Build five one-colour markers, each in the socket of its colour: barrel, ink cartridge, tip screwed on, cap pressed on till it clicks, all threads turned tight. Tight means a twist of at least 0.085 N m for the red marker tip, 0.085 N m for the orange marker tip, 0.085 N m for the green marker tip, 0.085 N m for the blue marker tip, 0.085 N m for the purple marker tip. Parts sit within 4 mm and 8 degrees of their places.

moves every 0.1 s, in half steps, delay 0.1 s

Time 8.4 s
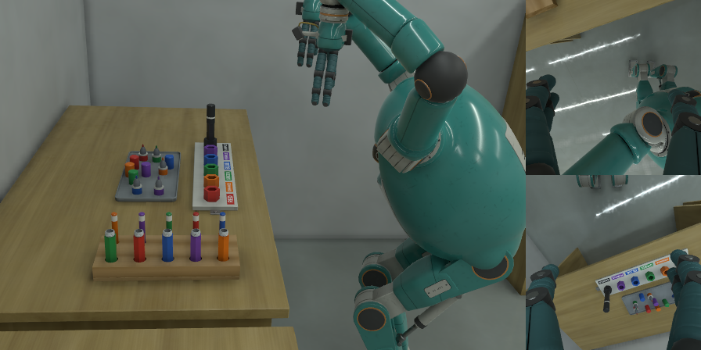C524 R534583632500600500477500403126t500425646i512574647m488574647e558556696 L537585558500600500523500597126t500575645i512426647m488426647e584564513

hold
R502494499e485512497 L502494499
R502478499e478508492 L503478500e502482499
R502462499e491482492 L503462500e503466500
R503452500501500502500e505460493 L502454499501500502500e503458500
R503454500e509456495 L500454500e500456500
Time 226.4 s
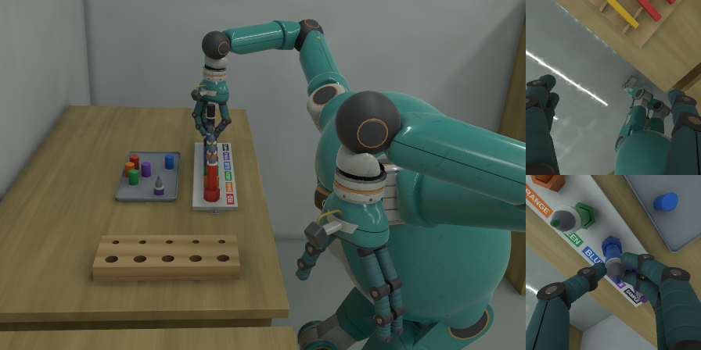C524 R470636624497600502420496560014t500484645i512516646m488515646e532577667 L532612406500600500434500575126t500575645i512426647m488426647e603577414

R496500498500616503500
R497500500500618500500
R498500501500618500500i500492497m500487495
R498500501500612500500
R503500500500582500500t500513495i500495499m500484494
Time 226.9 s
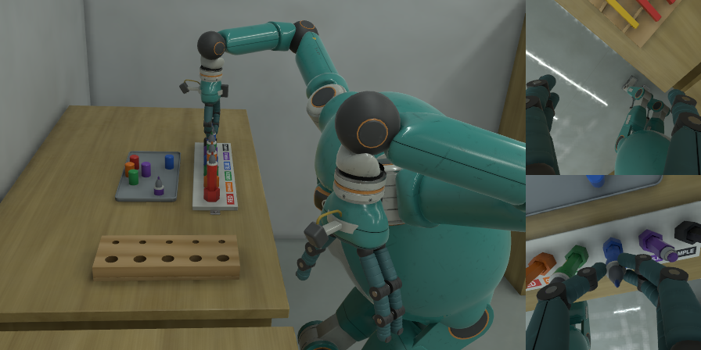C524 R469636624500600504515496599013t500485645i512512645m488519647e529578667 L532612406500600500434500575126t500575645i512426647m488426647e603577414

R502500499500548500500
R502500499500524500500i500499500
hold
Ri500501500m500482493
hold
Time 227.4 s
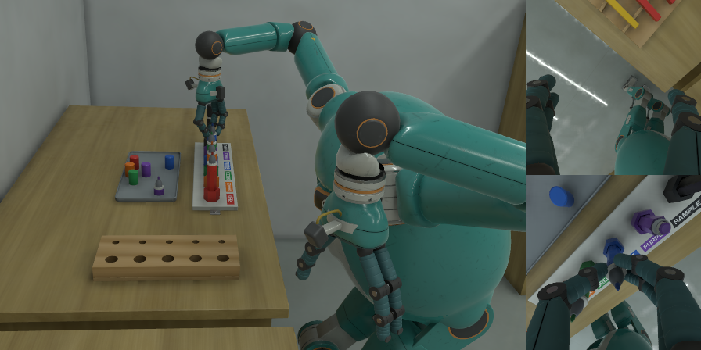C524 R469636624502600503556496583011t500485644i512509644m488519647e528578666 L532611406500600500434500575126t500575645i512426647m488426647e603577414

Rt500509496m500486495
R503502497t500503499m500495499
Rt500499500m500501500
Rt500498500i500502500m500502500
R504500499t500497500i500504500m500503500
R504498499t500496500i500505501m500504500e500506503
R503492497500496500500t500494501i500512502
R499460493500486500500t500495500i500514502m500500499
R494432487500474500500i500514502
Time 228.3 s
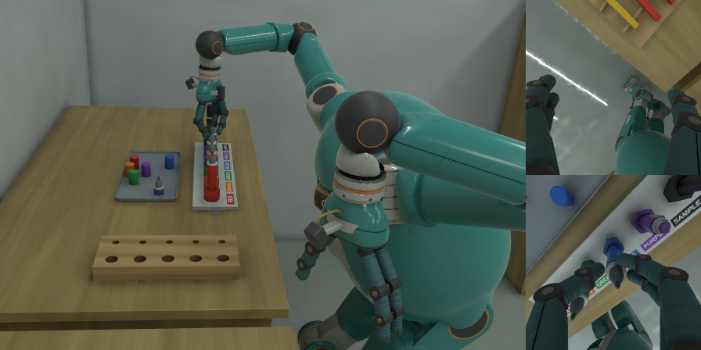C524 R469635624502600503555496583022t500480645i512514645m488524647e528579667 L532611406500600500434500575126t500575645i512426647m488426647e603576414

R485432479500452500500t500498500i500505501
R482450471502432499500i500500501
R478472466502420499500
R477488465500416500500i500498500
R478498464500416500500
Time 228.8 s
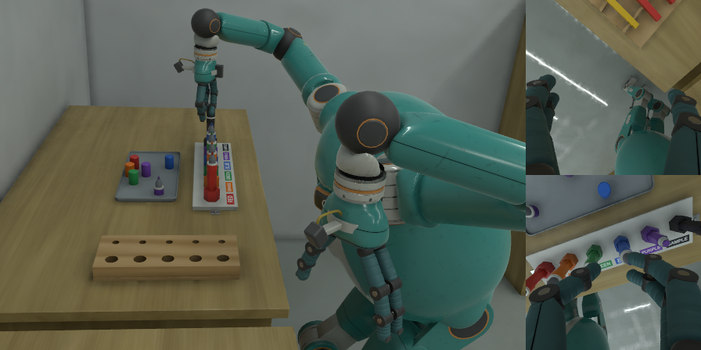C524 R465621618500600504508496600030t500477645i512524647m488523646e517584665 L532612406500600500434500575126t500575645i512426647m488426647e603576414

R477506462500414500500
R477514462502414499500
R477518462502414499500
R475520463500414500500e465516482
R477522465500414500500
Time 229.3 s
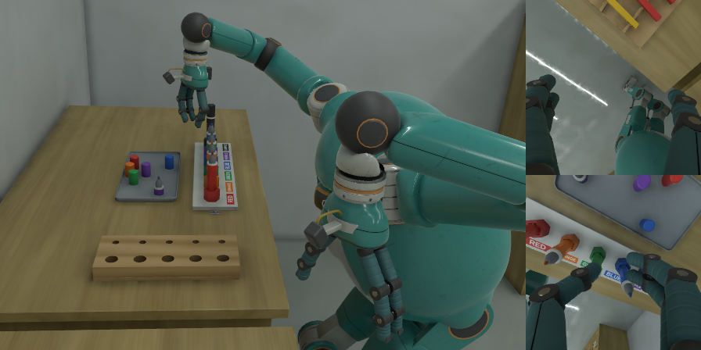C524 R458624606497600503428496569029t500477645i512523647m488523646e503591660 L532612406500600500434500575126t500575645i512426647m488426647e603576414

R478524464500414500500e470514483
R475526463500412500500e473510483
R475526463500414500500
R477528462500414500500
R478528464500414500500
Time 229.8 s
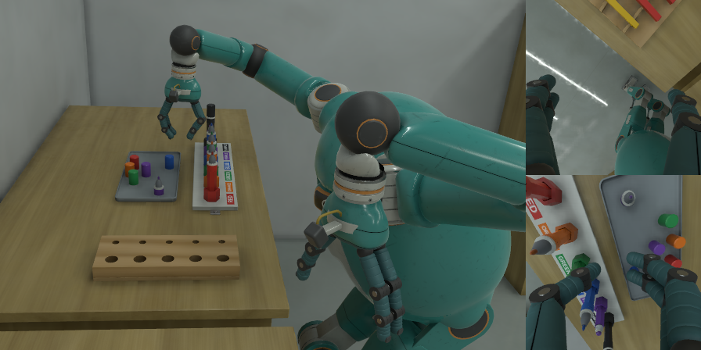C524 R453630597496600500400496503029t500477645i512523647m488523646e496594655 L532612406500600500434500575126t500575645i512426647m488426647e603577413

R477528465500412500500
R477528465500412500500
R475530463500414500500e473506473
R475532463500414500500e477502475 Le500504497
R477530465500416500500
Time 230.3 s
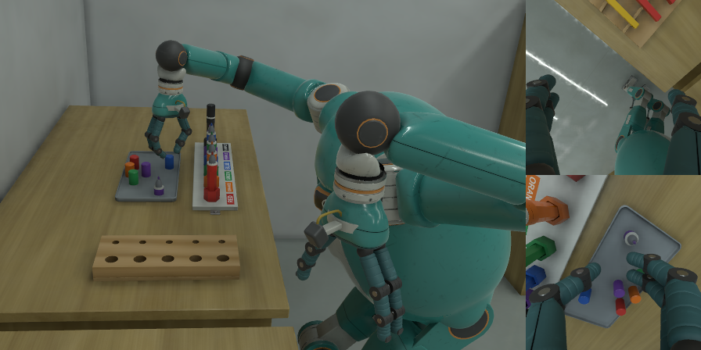C524 R446638587497600497429496430029t500477645i512523647m488523646e488600649 L532611406500600500434500575126t500575645i512426647m488426647e603576413

R480532470500428500500
R484528477500444500500
R493518488500468500500
R499506496
hold
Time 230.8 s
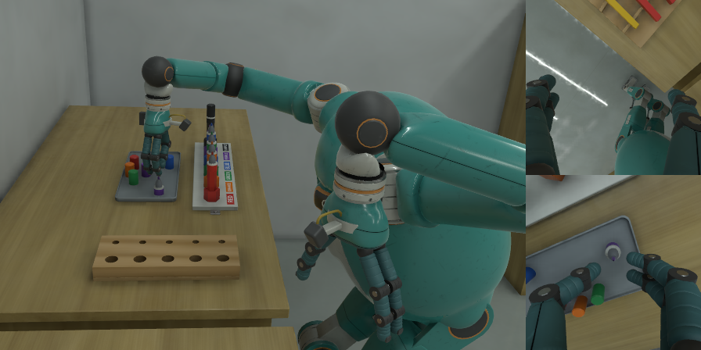C524 R442645580499600496480496402029t500477645i512523647m488523646e482605643 L532612406500600500434500575126t500575645i512426647m488426647e603577413

hold
R501512502
R503526503
R501538502
R500544500
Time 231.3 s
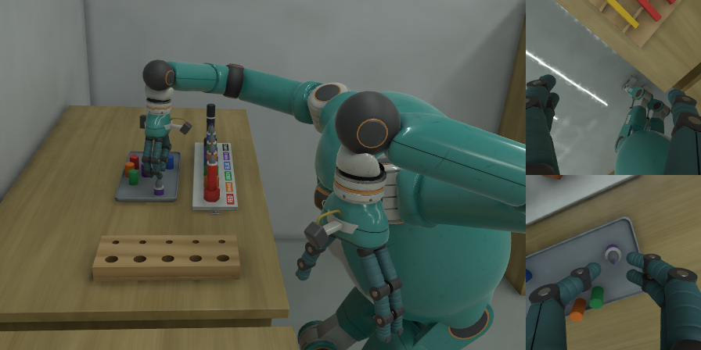C524 R442648580499600496480496402029t500477645i512523647m488523646e483606644 L532612406500600500434500575126t500575645i512426647m488426647e603577413

R500542500
R500532500t500503500i500495500m500496500
R500518500t500504500
R502508499t500504500i500494500m500496500
Rt500504500i500494500m500496500
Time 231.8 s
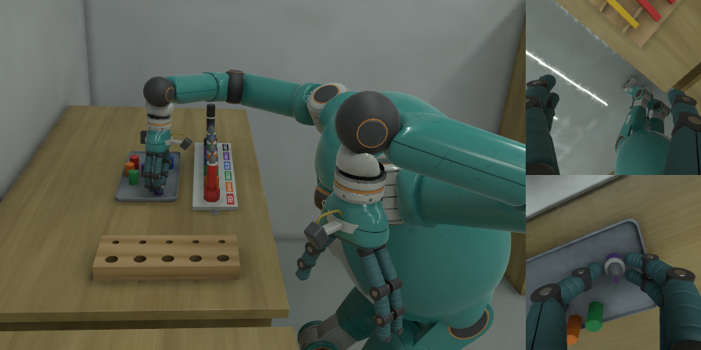C524 R442657580499600496480496402025t500479645i512520647m488521646e484610644 L532612406500600500434500575126t500575645i512426647m488426647e603577413

R500502500t500504500i500494499m500496500
Rt500504500i500494499m500496500
Rt500501500i500499500m500499500
Rt500505498i500496499m500497499
Rt500510496i500493497m500493497
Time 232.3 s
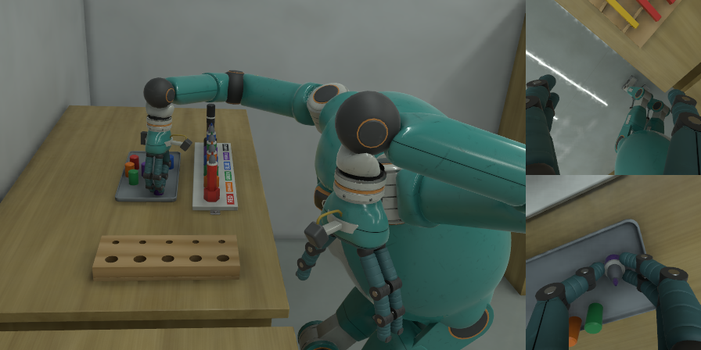C524 R442657580499600496480496402017t500482646i512515647m488517647e484610644 L532612406500600500434500575126t500575645i512426647m488426647e603577413

Rt500513495i500490496m500491497
hold
Rm500490497
Ri500491497
R501496502
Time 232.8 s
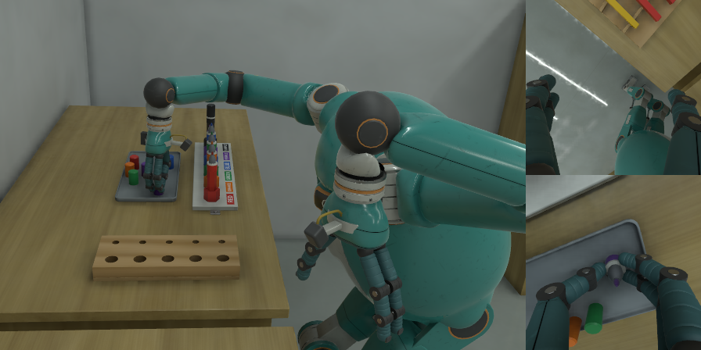C524 R442657580499600496480496402015t500483645i512514646m488517646e484610644 L532612406500600500434500575126t500575645i512426647m488426647e603577413

R503478503500498500500
R504456507500492500500
R512446524500472500500
R521446545500452500500
R529444564500436500500e543460543
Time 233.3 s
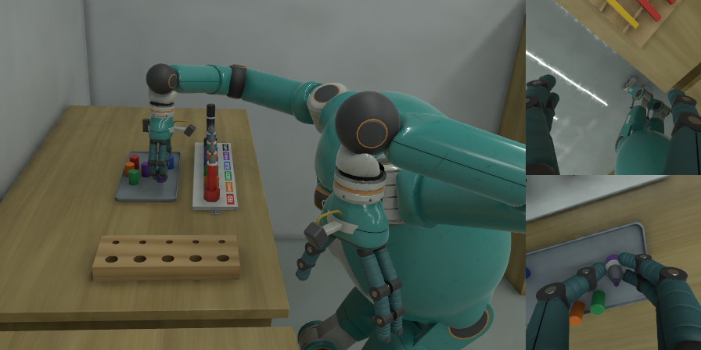C524 R444648584499600496494496400014t500483645i512514646m488517646e485606646 L532612406500600500434500575126t500575645i512426647m488426647e603577413

R535440575502424499500e552452548
R538438575502420499500
R537440573500420500500
R536444576500418500500
R536446576499418498500
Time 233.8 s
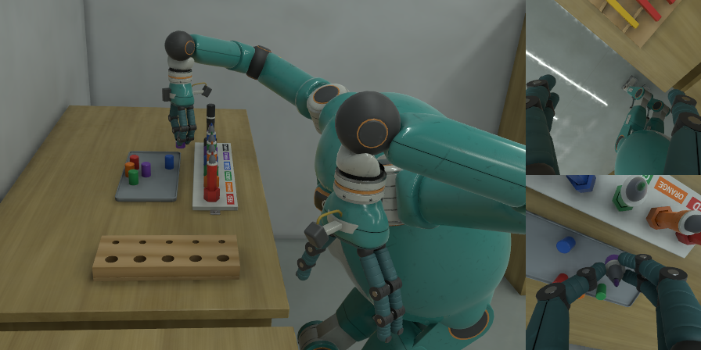C524 R453632604501600496561496421014t500483645i512514646m488517646e499595658 L532612406500600500434500575126t500575645i512426647m488426647e602577413

R536448576500418497500
R536454576502418499500
R538462575500420500500
R537472573500420500500
R534496570500426500500
